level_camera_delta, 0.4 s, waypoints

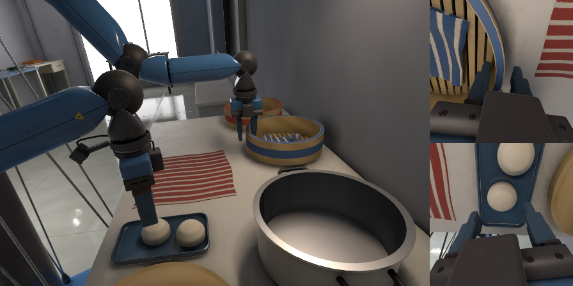R -160 306 392, 0 100 0, 33 0 -95, 68. L 76 328 747, 0 100 0, -100 0 -3, 34. Base. Camera 390, -4 42 91, 100 9 0

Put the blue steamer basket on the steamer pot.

R500500500 L499513500500500500500 B500500500
